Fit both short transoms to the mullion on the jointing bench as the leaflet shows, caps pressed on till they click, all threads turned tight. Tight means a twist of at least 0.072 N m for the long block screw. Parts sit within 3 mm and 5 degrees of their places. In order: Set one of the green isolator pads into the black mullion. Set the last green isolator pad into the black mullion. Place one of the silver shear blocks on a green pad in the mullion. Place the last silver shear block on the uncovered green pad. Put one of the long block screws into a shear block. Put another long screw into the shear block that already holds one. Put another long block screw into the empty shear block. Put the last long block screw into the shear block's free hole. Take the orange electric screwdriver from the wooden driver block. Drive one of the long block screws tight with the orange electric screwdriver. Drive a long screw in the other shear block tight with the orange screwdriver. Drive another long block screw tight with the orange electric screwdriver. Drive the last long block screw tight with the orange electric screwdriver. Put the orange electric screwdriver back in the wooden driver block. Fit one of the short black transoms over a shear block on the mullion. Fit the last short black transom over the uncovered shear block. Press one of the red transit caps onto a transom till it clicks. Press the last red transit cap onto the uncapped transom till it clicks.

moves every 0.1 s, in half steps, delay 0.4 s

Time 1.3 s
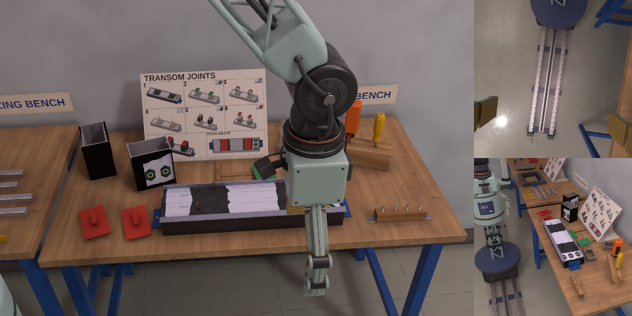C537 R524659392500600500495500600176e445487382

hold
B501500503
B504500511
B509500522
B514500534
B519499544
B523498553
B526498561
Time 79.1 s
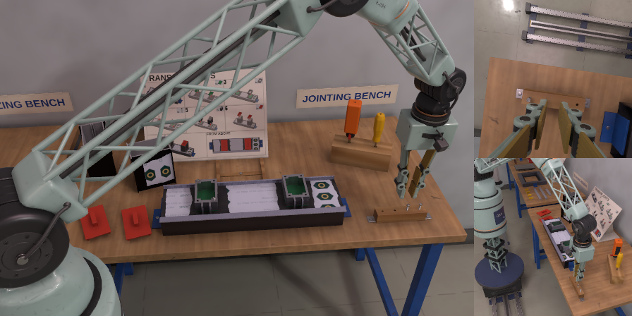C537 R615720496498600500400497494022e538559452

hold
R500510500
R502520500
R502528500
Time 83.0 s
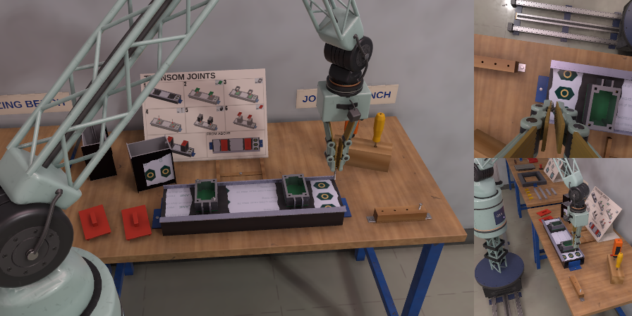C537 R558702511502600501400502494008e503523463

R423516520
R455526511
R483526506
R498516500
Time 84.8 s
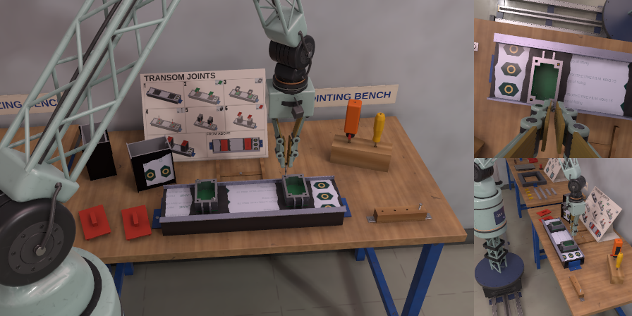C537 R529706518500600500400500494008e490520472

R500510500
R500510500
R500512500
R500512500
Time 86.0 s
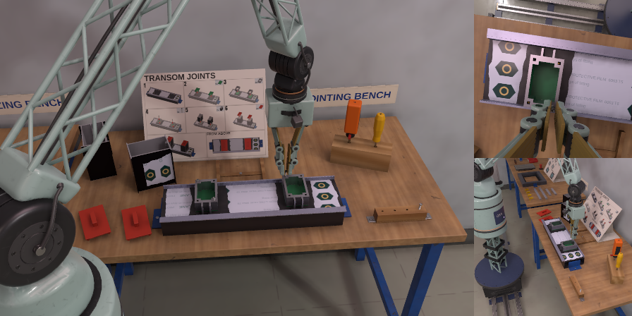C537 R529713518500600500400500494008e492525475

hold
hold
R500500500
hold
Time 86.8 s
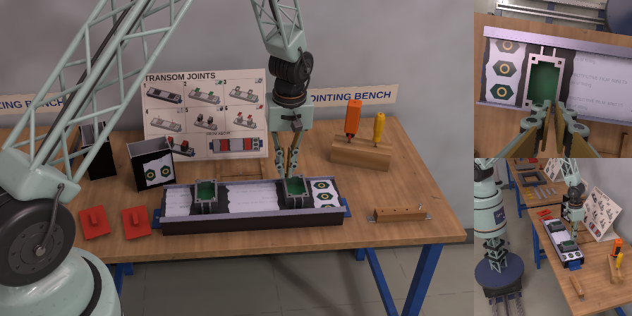C537 R530716518500600500400500494008e493527476

R500500500500500500514
hold
hold
hold
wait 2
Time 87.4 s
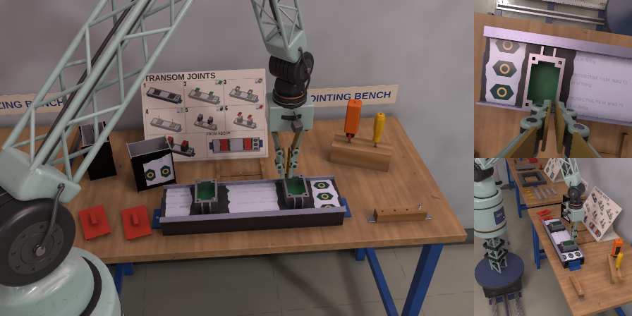C537 R530716518500600500400500494009e493527476

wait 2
R500482500
R506466499
R539462490
R578472482
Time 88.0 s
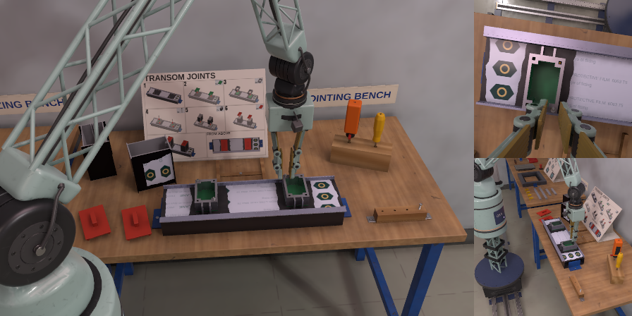C537 R530716518500600500400500494022e493527476

R598486479
R600498478
R600508478
R601510476
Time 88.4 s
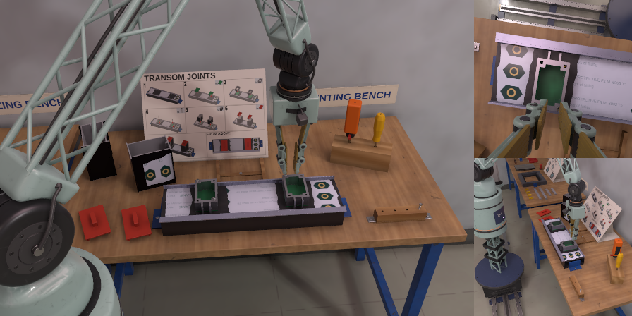C537 R538709516500600500400500494022e495524471

R600512478
R600514478
R600514478
R599512477
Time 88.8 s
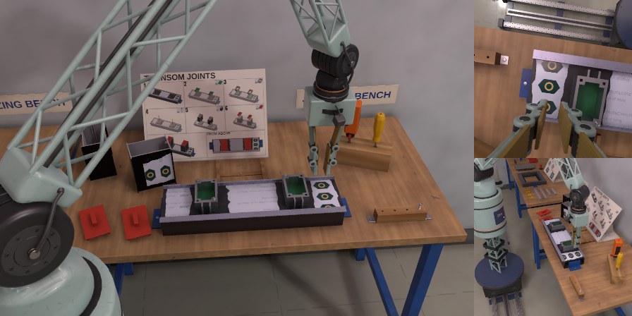C537 R557709512498600500400498494022e505528466

R600514478
R600516478
R598514479
R600514478
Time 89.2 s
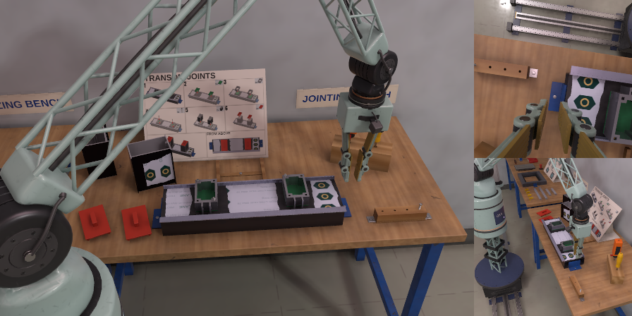C537 R581712507498600500400498494022e519539460

R600516478
R598520479
R586522480
R573524485
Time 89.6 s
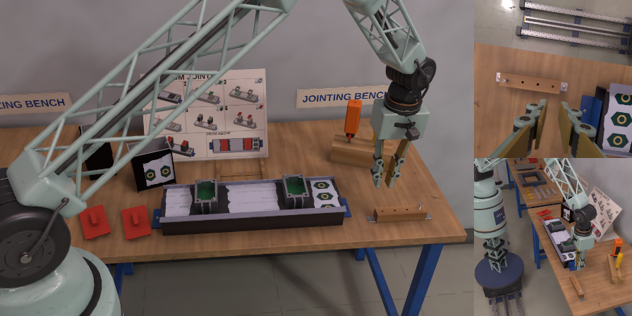C537 R600714503498600500400498494022e528547457

R549522491
R528518495
R510510498
hold
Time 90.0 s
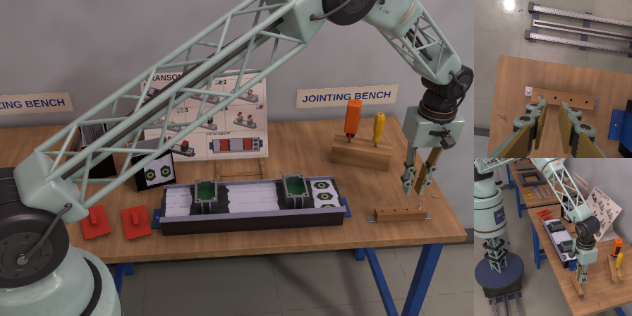C537 R620718498498600500400498494022e538561453

hold
hold
hold
R500510502
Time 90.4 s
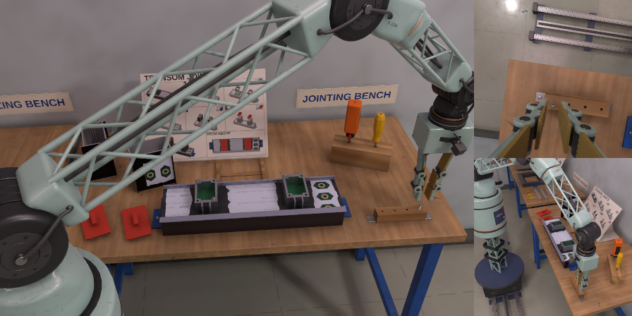C537 R625721497499600500400499494022e542567451

R500520500
R500530500
R502530500
R502524500
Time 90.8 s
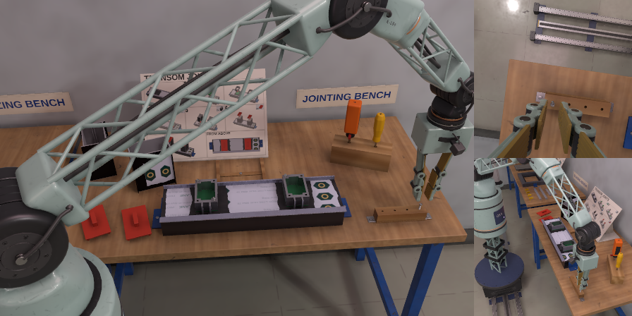C537 R625722497500600500400500494022e542567452

R500518500
hold
hold
hold
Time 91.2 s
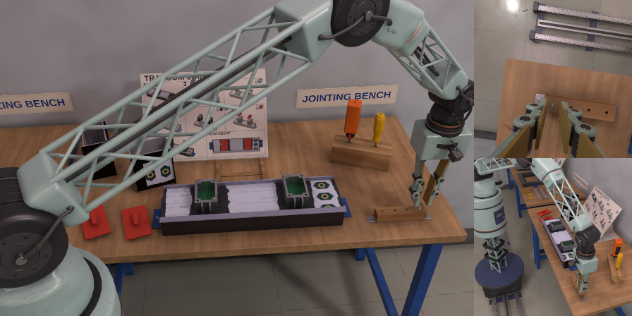C537 R625728497500600500400500494022e543571452

R500500500500500500478
hold
hold
hold
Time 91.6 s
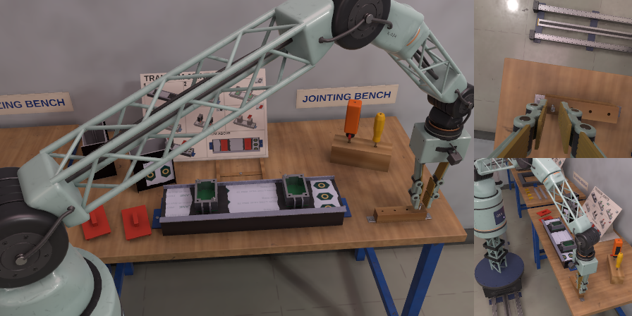C537 R625729497500600500400500494022e543572453

hold
hold
hold
hold
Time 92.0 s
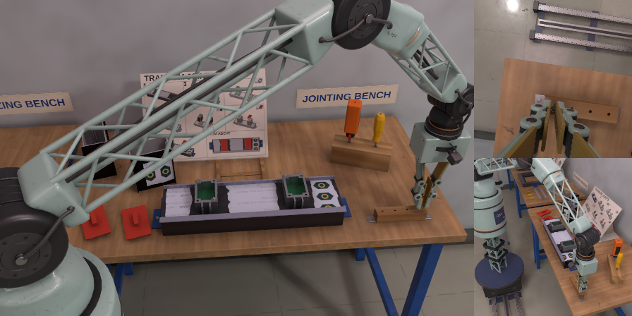C537 R625729497500600500400500494008e543572453

R500490500
R500478500
R500460500
R500448500
R500442500
R496448499
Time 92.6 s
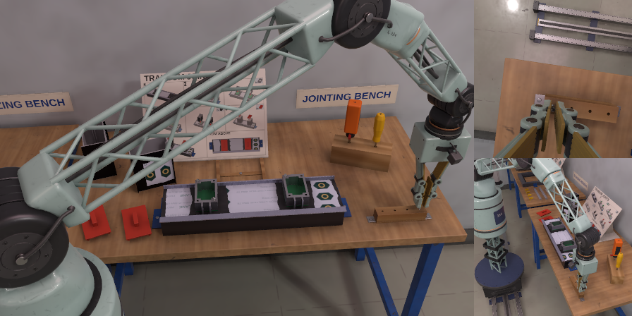C537 R625727497500600500400500494008e543570452

R469466500
R438480501
R420486502
R412484502
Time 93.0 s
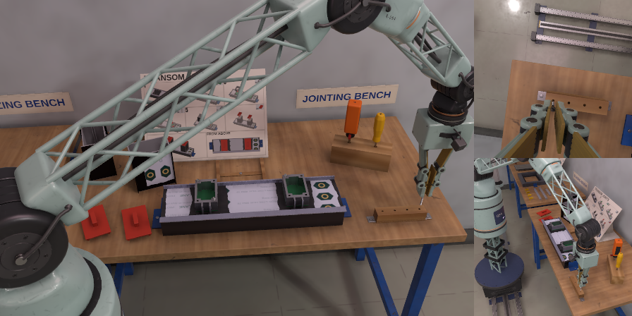C537 R625716497500600500400500494008e541564451

R405482502
R399480501
R399480501
R397480502
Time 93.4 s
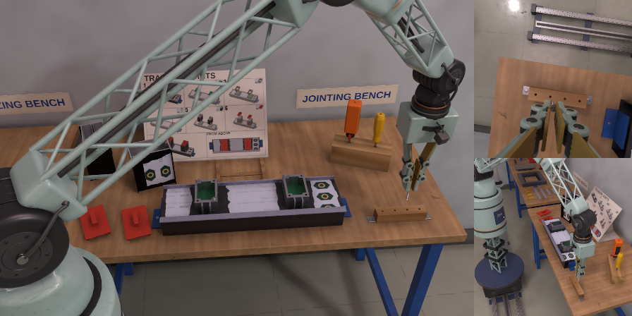C537 R612712497502600501400502494008e534552451

R397482502
R397480502
R397480502
R397482502
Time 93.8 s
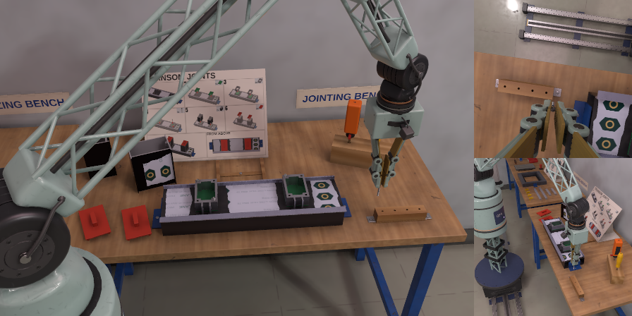C537 R587707498502600501400502494008e520534453

R397484502
R399486501
R407494501
R422502502
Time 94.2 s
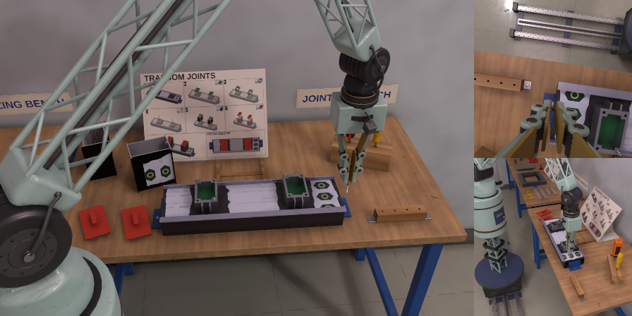C537 R565703498502600501400502494008e508523455

R451512502
R478516502
R496514501
hold
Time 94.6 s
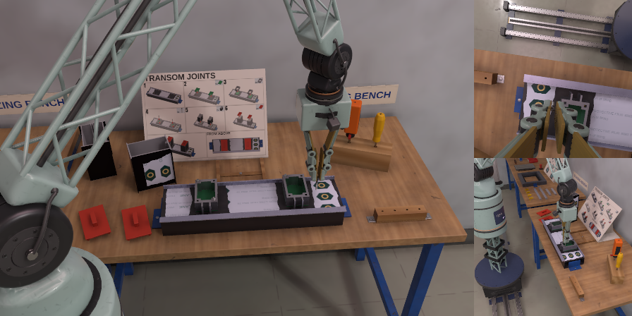C537 R545702498502600501400502494008e498516458

hold
hold
hold
R500502500
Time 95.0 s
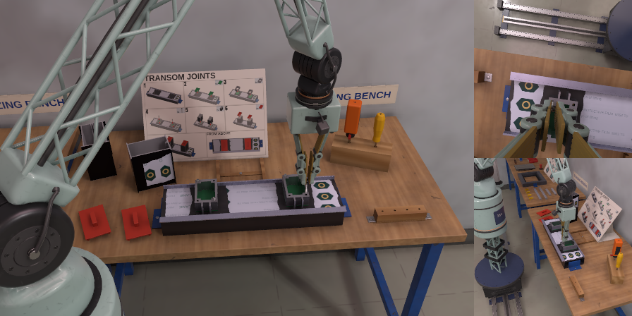C537 R542704498500600500400500494008e498517459

R502506500
R502510500
R500510502
R500510502
R500510500
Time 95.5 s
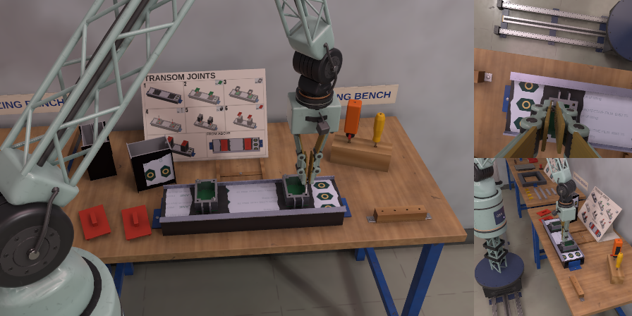C537 R542704498500600500400500494008e499517459

R500512498
R500512500
R500510500
R500510500
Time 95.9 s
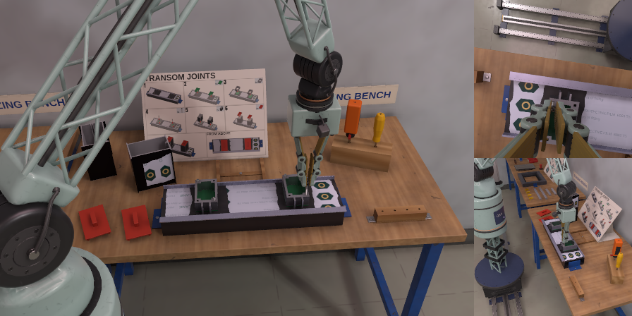C537 R542707498500600500400500494008e500519460

R500510500
R500510500
R500510500
R500510500
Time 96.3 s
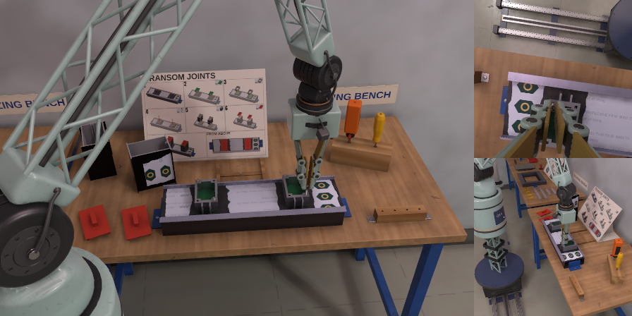C537 R542709498500600500400500494008e501520461

R500510500
R500510500
R500512500
R500512500
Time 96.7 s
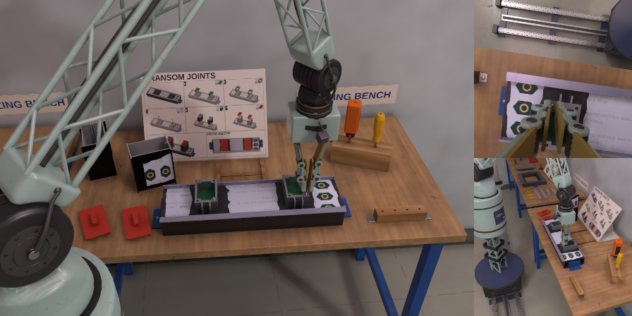C537 R542712498500600500400500494008e502522462

R500510500
R500508500
R500508500
hold
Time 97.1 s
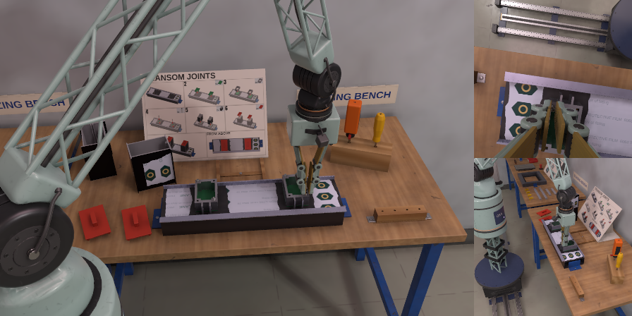C537 R542714498500600500400500494008e503524463

hold
hold
R500500500500500500514
hold
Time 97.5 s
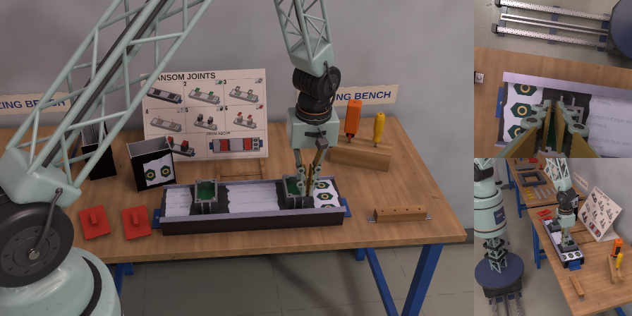C537 R542716498500600500400500494008e504525464

hold
hold
hold
hold
hold
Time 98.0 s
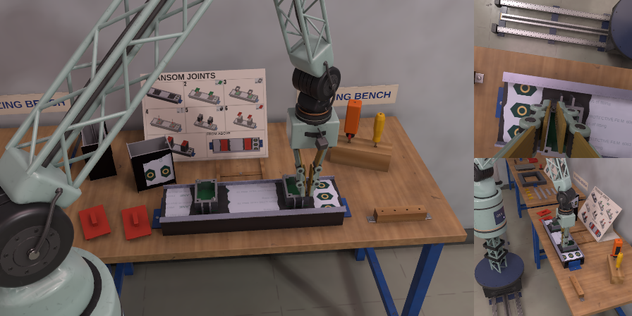C537 R542716498500600500400500494022e504525464

hold
R500482500
R503466505500500500540
R521450532500506500540
R541448564500512500540
R550448580498514500539
R552450582498514500500
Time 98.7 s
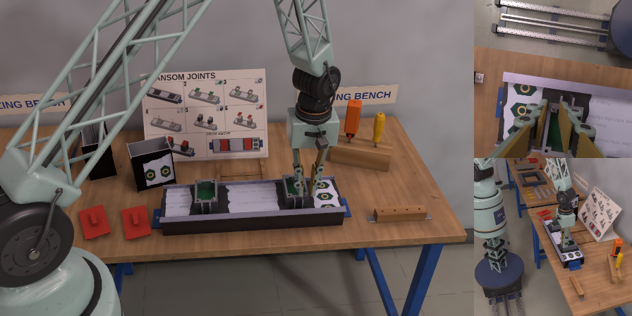C537 R542714498500600500400500494022e503524463

R552452582500514500500
R552456582502514500500
R552456582501514498500
R552456584503514497500
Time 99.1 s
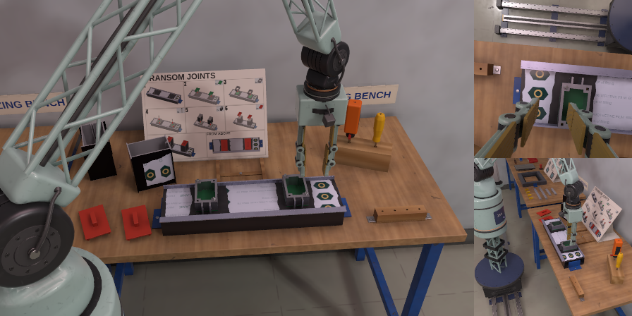C537 R549703509500600500400500501059e500522464

R550456582503514497500
R552456582501514498500
R552456584501514498500
R552460584504514499500
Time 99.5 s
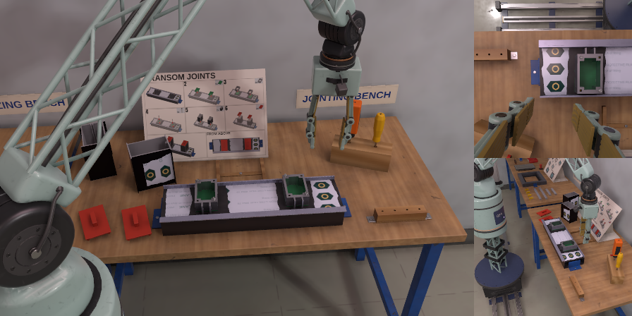C537 R562691529499600499401499513070e501527470

R554460583504514499500
R555466585503514497500
R550480580503512497500
R540494568503510497500
